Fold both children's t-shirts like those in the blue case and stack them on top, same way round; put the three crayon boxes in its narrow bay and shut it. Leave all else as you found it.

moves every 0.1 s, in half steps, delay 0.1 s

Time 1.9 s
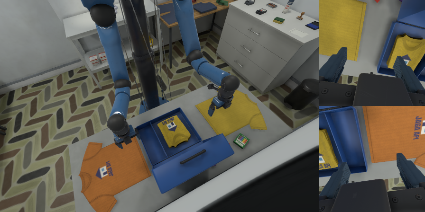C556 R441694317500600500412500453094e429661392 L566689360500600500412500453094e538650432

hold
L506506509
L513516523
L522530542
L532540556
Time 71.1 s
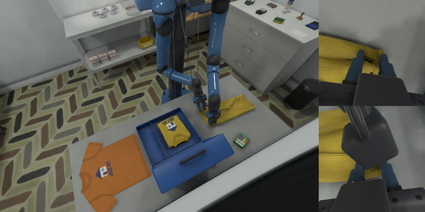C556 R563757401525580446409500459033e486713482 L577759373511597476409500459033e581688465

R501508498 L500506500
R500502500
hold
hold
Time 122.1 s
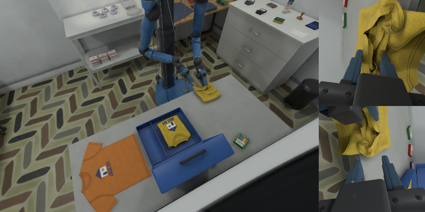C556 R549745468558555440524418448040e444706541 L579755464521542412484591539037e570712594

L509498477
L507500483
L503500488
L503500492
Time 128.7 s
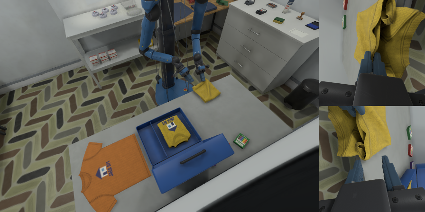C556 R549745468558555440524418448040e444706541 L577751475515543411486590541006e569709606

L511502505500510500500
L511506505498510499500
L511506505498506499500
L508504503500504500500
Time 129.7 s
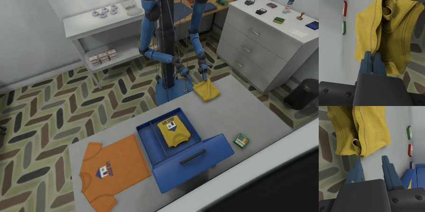C556 R549745468558555440524418448040e444706541 L580752476508542410490590541006e565708606

R498510513491502499536
R500518522485504497500
R502526526480504494536
R505530521478504493500
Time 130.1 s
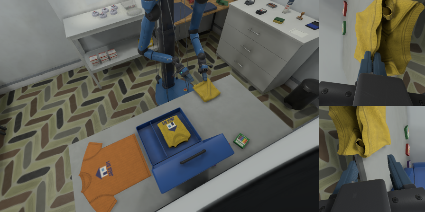C556 R548747471558550436522415453068e441706538 L580752476508542410490590541006e565708606

R510532514478506493512
R514540507477506491500
R514546505477506491500
R515542503478506493500
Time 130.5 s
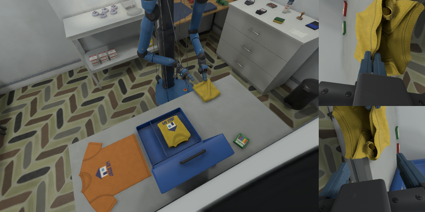C556 R550755474558535427516407468094e442707530 L580752476508542410490590541006e565708606

R518532502478504493500
R526520486486502493500
R532508466497502498500
R533502459507502504500
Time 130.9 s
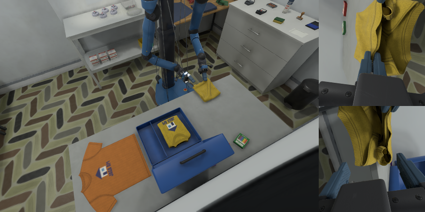C556 R555762474557520421509402482094e452710527 L580752476508542410490590541006e565708606

R526500462514500507500
R520496467520500509500
R516488472522500510491
R515480478522500510500
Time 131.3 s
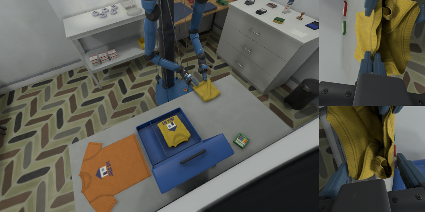C556 R561763466556530423514405472094e458712529 L580753476508542410490590541006e565708606

R511474483522500510490
R507476490519500508500
R502480497513500506500
R500488500507500504500
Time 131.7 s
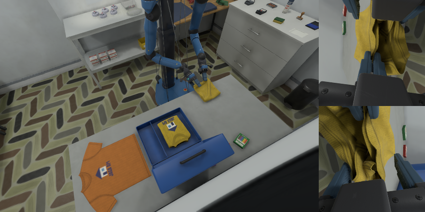C556 R563758462553546429520412458084e459712530 L580752476508542410490590541006e565708606

hold
R500500500
hold
hold
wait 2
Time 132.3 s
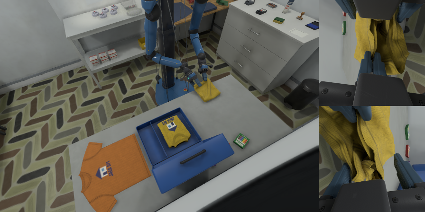C556 R564756462552549430522413455084e460712530 L580752476508542410490590541006e565708606

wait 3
R496496507497500498500
R491492513493500496500
R488490518488500492500
R487490523484500492500
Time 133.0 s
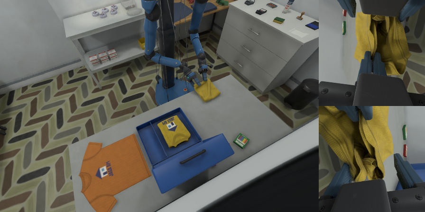C556 R562755464554544428519410460084e456711531 L580752476508542410490590541006e565708606

R487494523481500492500
R489494519481500492500
R490494515482500490500
R490496515482500490500
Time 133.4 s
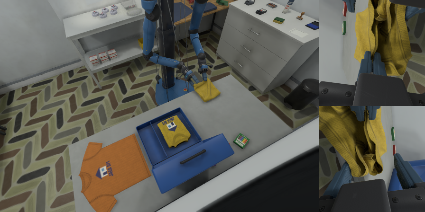C556 R559754468556532423514405471084e453710530 L580752476508542410490590541006e565708606

R493496514481500492500
R495496511483500493500
R496498507487500494500
R498498503489500495500
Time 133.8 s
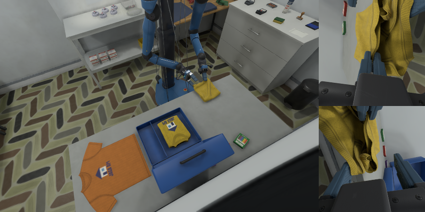C556 R558753471557517420507401484084e452710528 L580752476508542410490590541006e565708606

hold
R502500501
hold
hold
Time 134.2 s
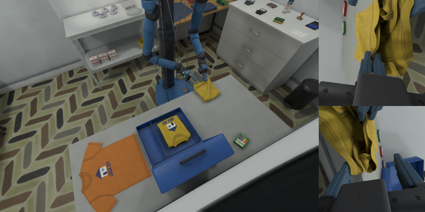C556 R558753471557514419506401487084e452710527 L580752476508542410490590541006e565708606

R498510503498500499503
R497524505495500497507
R495536504491500496500
R499542502489500495509
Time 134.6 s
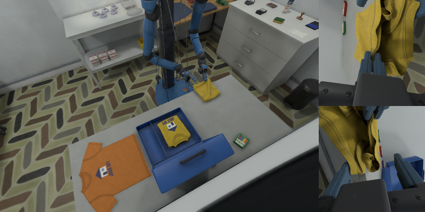C556 R557756472558511419504401490091e453711527 L580752476508542410490590541006e565708606

R507534490489500495500
R516520477491500496500
R522510464
R525504459497500501500
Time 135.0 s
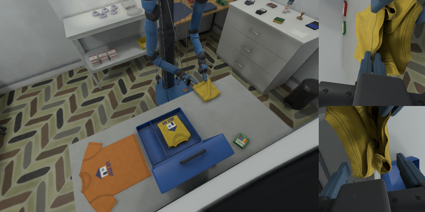C556 R559763469558502418501400498094e462712526 L580752476508542410490590541006e565708606

R522500464
R515500474
R509500487
hold
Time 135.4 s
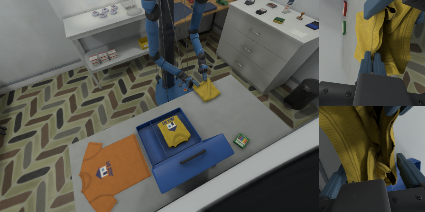C556 R564763462558502419501400499094e468713526 L580753476508542410490590541006e565708606

hold
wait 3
R499498502
hold
hold
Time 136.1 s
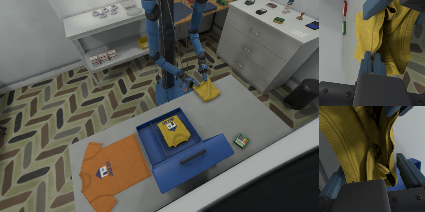C556 R564763462558502418501400499094e469713526 L580752476508542410490590541006e565708606

hold
R503496495501502498500
R507492490503502499500
R503488495509500504500
R495486504514500507500
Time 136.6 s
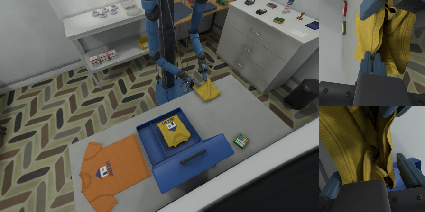C556 R565762460557504418501400497094e469713526 L580753476508542410490590541006e565708606

R492486509519500508500
R492490512520500509500
R492494512520500509500
R494496508520500509495
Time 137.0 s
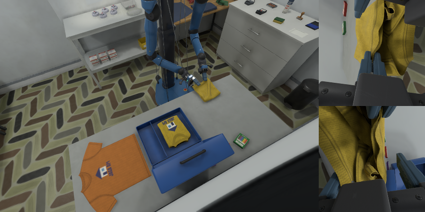C556 R563759462556519420508402482094e462712528 L580752476508542410490591541006e565708606

R498496503520500509500
R499494502520500509489
R499490497520500509500
R503488495519500508500
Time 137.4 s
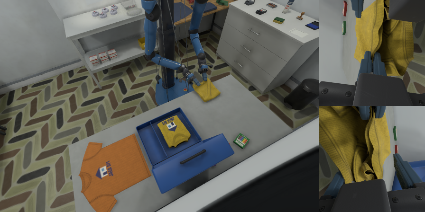C556 R563758463554535424515407467083e458712530 L580752476508542410490590541006e565708606

R504490493516500508497
R503492495511500505500
R502494497506500502500
hold
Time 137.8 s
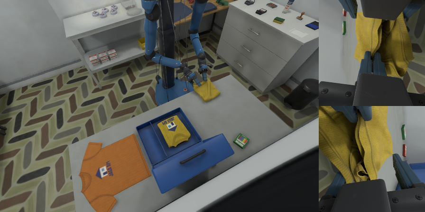C556 R563756462553546428519411458080e459712530 L580752476508542410490590541006e565708606

hold
hold
R500502500500500500475
R500502500500500500460
R500502500500500500460
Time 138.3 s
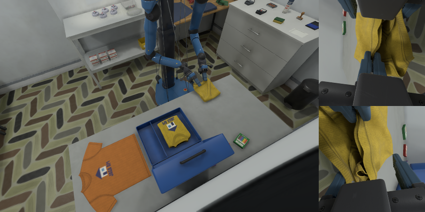C556 R563756462553546429519412457080e459712530 L580752476508542410490590541006e565708606

R500502500500500500460
R500502500500500500460
R500502500500500500467
hold
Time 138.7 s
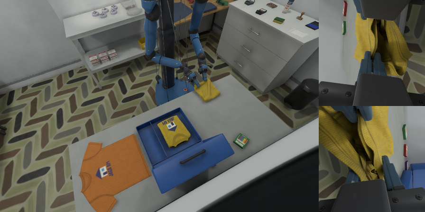C556 R563756462553546429519412457033e459712530 L580752476508542410490590541006e565708606

hold
R500500500500500500493
R500500500500500500493
R500498500500500500495
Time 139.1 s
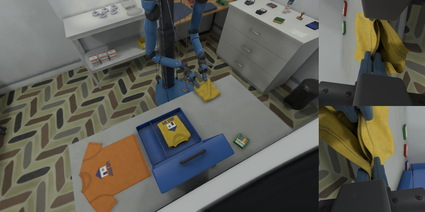C556 R563757462553546429519412457011e459712530 L580752476508542410490590541006e565708606

R500498500500500500495
R499500502500500500495
hold
R500500500
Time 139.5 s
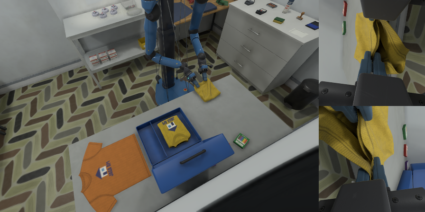C556 R563757462553546429519412457010e459712530 L580752476508542410490590541006e565708606

hold
hold
L500504500500500500514
L500508500500500500503
L502506501500496500500
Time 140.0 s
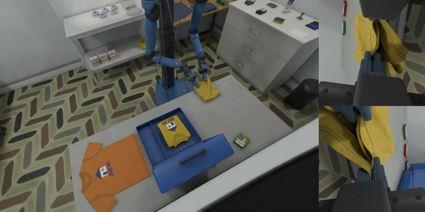C556 R563757462553546429519412457010e459712530 L580753476508542410490590541006e565708606

L501502498497492501522
L500500500495488504500
L501500503493488503500
L499502509493488500518
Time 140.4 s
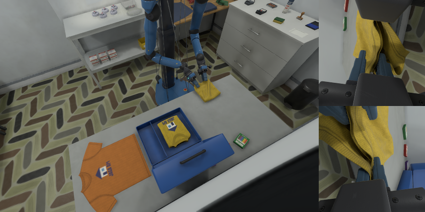C556 R563757462553546428519412457010e459712530 L581754477514539409485592537028e567708607

L494498515491492499500
L491494523491496496500
L491496528491498496519
L492498526489496495500
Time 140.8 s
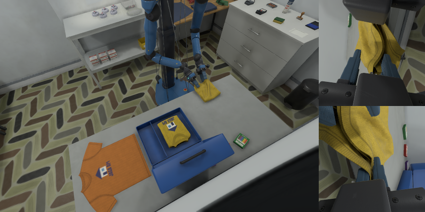C556 R563757462553546429519412457010e459712530 L579753480518534408486594532050e569707609

L491500523487496494500
L491498520487498494516
L493504522486496493500
L495510521482496490514
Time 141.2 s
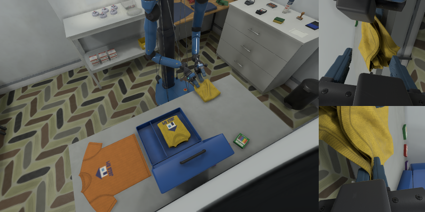C556 R563757462553546429519412457010e459712530 L577754486522525406490597523078e573706613

L497520515480498491500
L498532511480498491504
L500534507483498493500
L499526504489500495500
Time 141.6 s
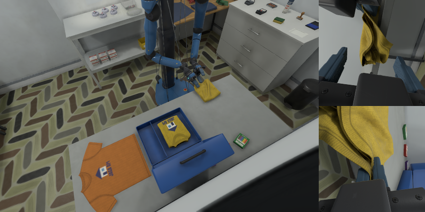C556 R563757462553546428519412457010e459712530 L577759489525509404497600508094e576707610

L499514502
L500506500
hold
hold
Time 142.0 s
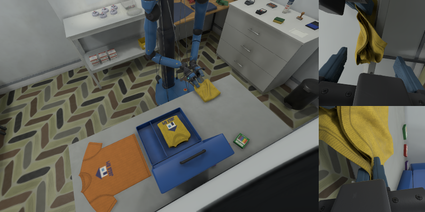C556 R563757462553546428519412457010e459712530 L577762489525505403498600505094e576708606

L506498492499498502500
L512498482
L519498472498500499500
L524498465497500498500
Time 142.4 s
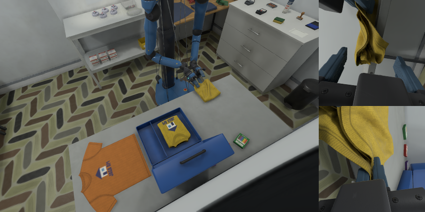C556 R563757462553546428519412457010e459712530 L578762487526505404498600504094e574709605

L526498462497498501500
L524498461
L524498461
L524498461
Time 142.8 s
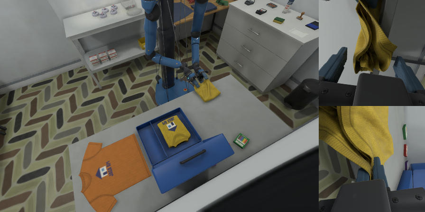C556 R563757462553546428519412457010e459712530 L584762478527503404498600503094e570711599

L520494467504500501500
L515492478508500503500
L507488497513500506500
L498488513519498508500
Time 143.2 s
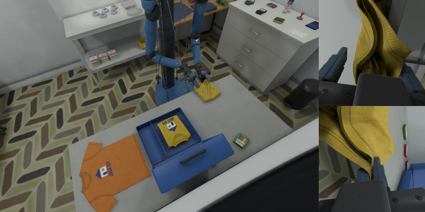C556 R563757462553546429519412457010e459712530 L588760472527508404496600507094e568712595

L493490514519500508500
L493494510516500508500
L497498508514500507496
L498498503513500506500
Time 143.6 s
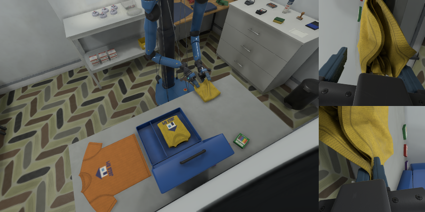C556 R563757462553546428519412457010e459712530 L587759475526522406490597520094e568710601

L499498502511500505500
L501496503511500505500
L502496501511500505495
L503494499511500505500
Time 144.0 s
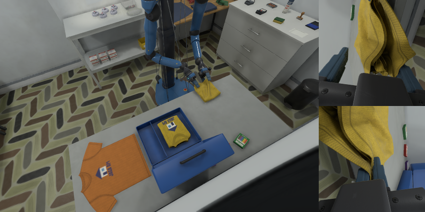C556 R563757462553546428519412457010e459712530 L587758475525531408485595528085e567710603

L501492498512500503500
L501494498512500503500
L501494496513500506497
L502490494513500506500
